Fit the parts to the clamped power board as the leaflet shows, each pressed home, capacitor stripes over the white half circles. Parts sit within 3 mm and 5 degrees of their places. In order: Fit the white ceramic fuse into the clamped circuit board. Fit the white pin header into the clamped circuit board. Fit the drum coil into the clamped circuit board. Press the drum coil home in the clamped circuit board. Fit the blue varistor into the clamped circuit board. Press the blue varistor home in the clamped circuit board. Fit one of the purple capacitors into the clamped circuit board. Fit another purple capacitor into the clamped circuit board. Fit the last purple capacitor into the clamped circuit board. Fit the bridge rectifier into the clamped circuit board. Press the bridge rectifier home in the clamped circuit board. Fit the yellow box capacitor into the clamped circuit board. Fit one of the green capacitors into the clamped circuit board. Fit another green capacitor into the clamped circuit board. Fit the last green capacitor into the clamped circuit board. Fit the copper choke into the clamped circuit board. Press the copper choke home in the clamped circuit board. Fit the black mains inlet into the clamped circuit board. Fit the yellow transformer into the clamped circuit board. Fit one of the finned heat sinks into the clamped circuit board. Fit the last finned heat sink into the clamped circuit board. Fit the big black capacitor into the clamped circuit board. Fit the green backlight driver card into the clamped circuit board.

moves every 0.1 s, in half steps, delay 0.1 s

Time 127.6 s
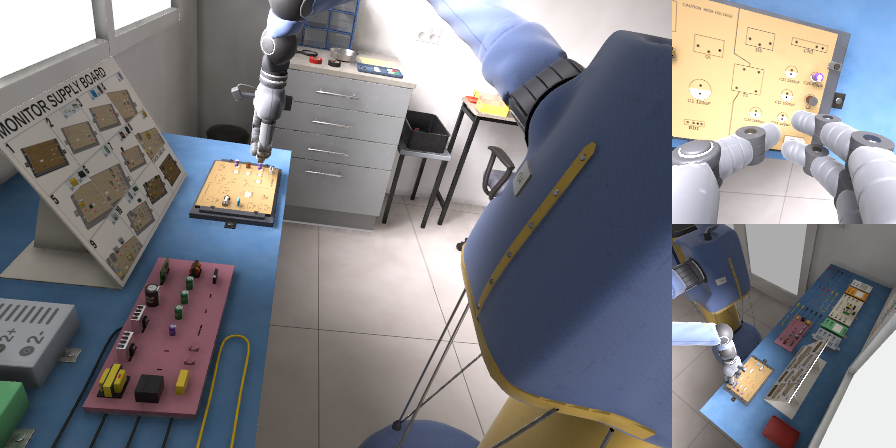C532 R471610490492599510487489599006t500485676i515516679m485510676e547490556

R490494392496558500500e421484438
R492496392494564501500m500502500e423490436
R490498392494566501500m500501500e427496438
R490498392494568501500e429500437
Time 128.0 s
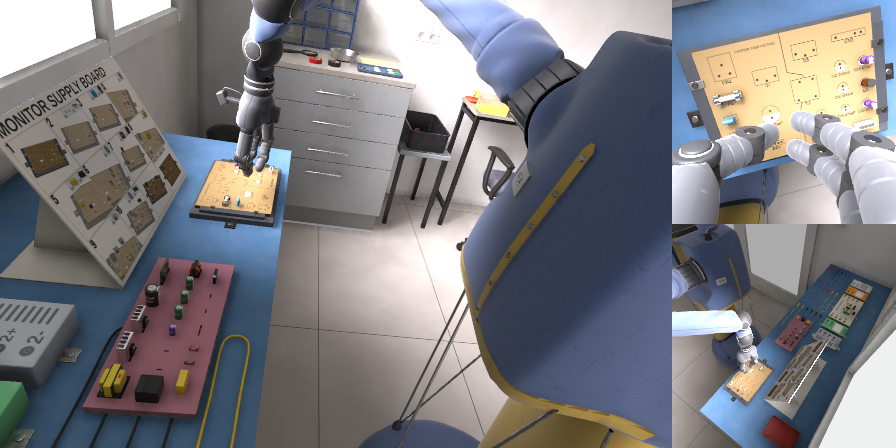C532 R469609467496599510531491595008t500484677i515515678m485514678e529484541

R490498390494570501500e433504437
R490496392494570503500e439508440
R490498392494572501500e441514442
R490498392494574501500e443516442
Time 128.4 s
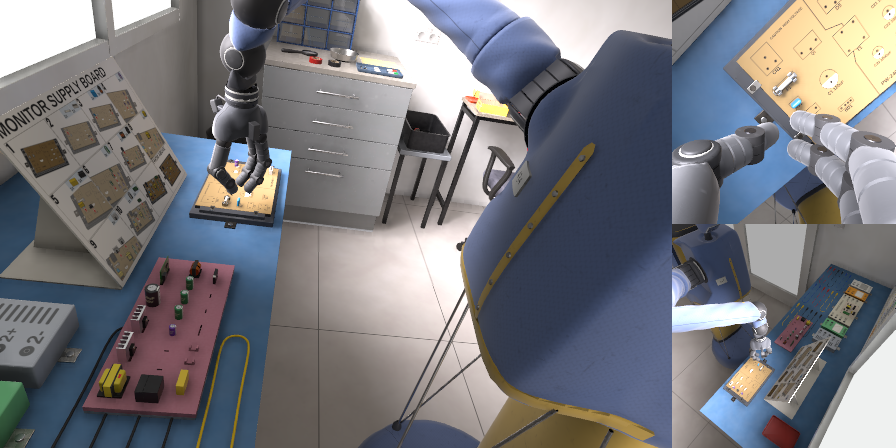C532 R466609444500600508574495567009t500484677i515515678m485515678e513483525

R490498392494574501500e445520442
R490498392494572503500e450522445
R490498392494572503500e452524445
R490498392494572501500e454524443
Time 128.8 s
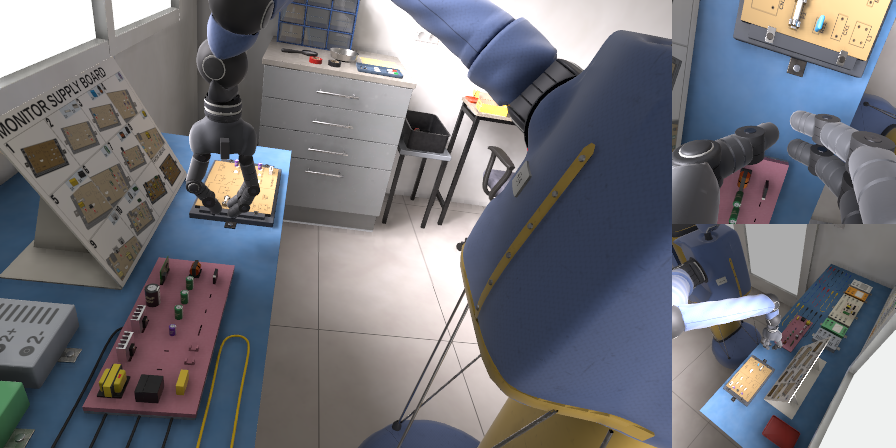C532 R464609421502600504598497519009t500484677i515515678m485515678e501486511

R490498392494570501500e455526440
R493498394494568501500e459526440
R492498392494566503500e459526436
R491498394496562502500e461526434
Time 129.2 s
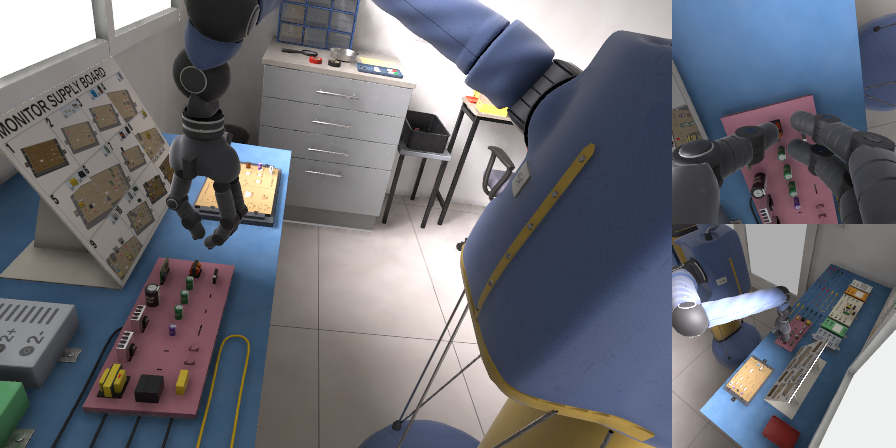C532 R462609398503600499594497467009t500484677i515515678m485515678e491490497

R490498392496560500500e462526430
R493502394496554500500e464528429
R493504402496546502500e468526431
R495510416496538502500e473528441
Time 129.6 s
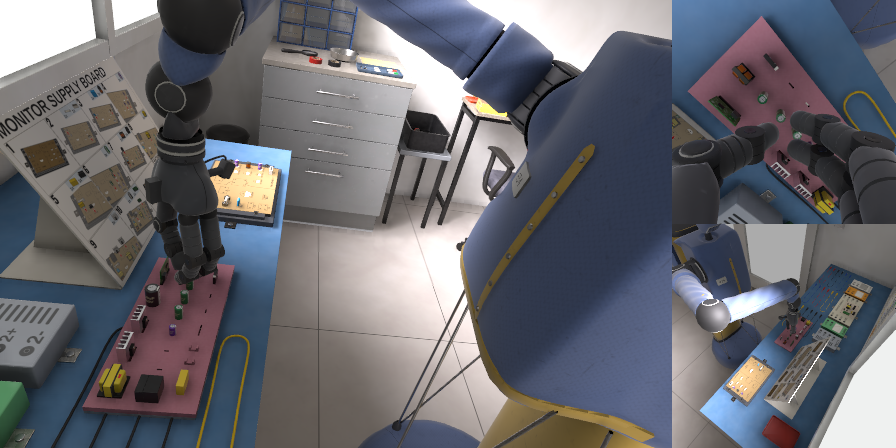C532 R459609375501600495571496430009t500484677i515515678m485515678e483495480

R495516432496530502500e479528452
R497524456496522502500e484526467
R499524476498514502500
R501514490
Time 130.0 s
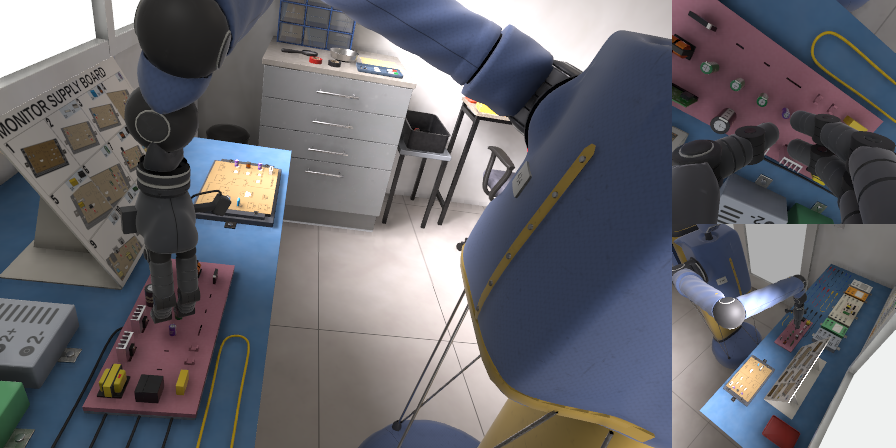C532 R458613360499600494552495415009t500484677i515515678m485515678e478500468

R502504496
hold
R504498498500500500500
R502500498
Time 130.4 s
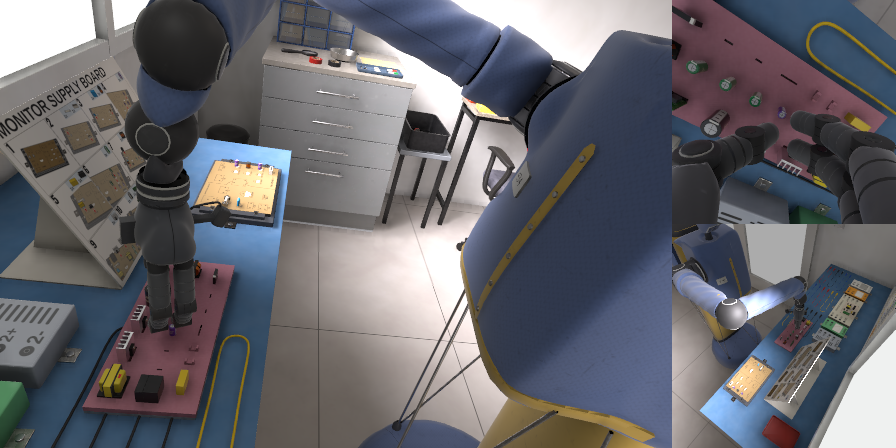C532 R458615359498600493550495414009t500484677i515515678m485515678e478501467

R500504500500502500500
R500510502
R502516500
R502520498
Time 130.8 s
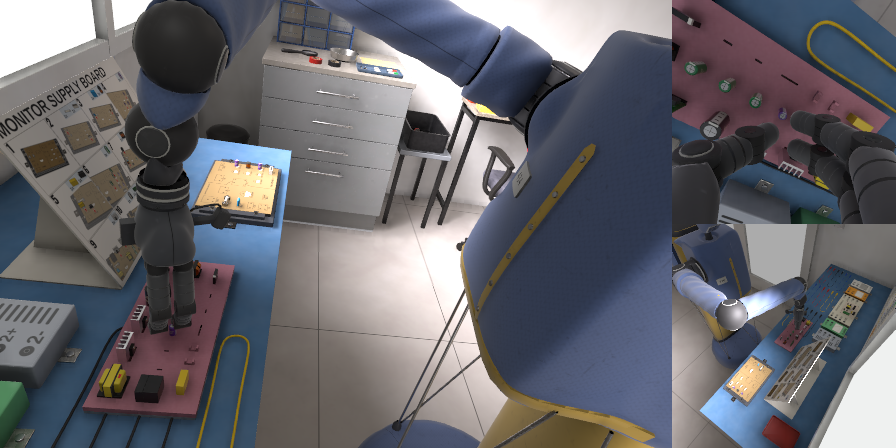C532 R458616360498600493549495413009t500484677i515515678m485515678e477502468

R502520498
R502518498500500500500
R502514498
R502510500
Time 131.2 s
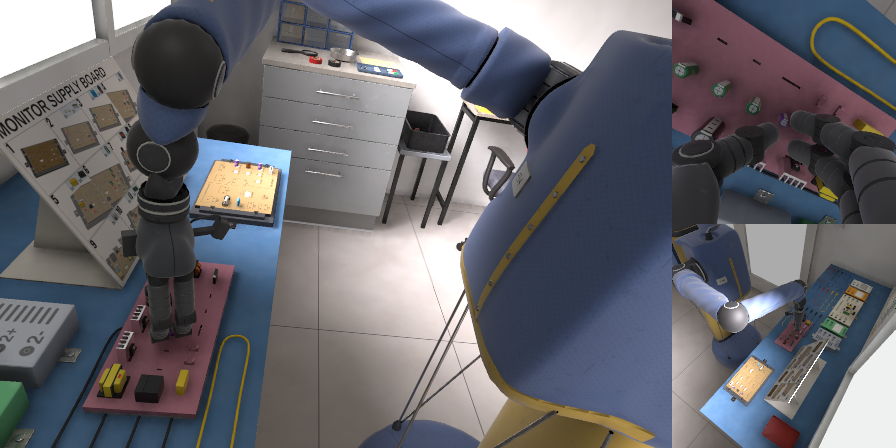C532 R458621360498600493549495413009t500484677i515515678m485515678e476505467

hold
R502500498
Rt500505500i500496500m500497501
Ri500495500m500496501
